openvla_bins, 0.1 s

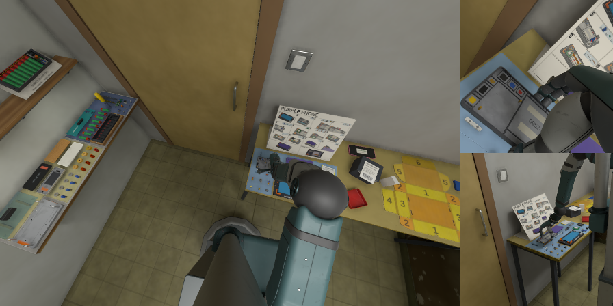R 237 70 899, 2 41 91, 25 -88 40, 71, tips 16 4 125, 21 90 125, 4 90 125. Base. Head 100 66. Camera 908, 0 -41 -91

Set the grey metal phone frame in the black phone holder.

128 128 128 128 128 128 149 128 128 128 128 128 128 128 128 128 129 128 128 128 128
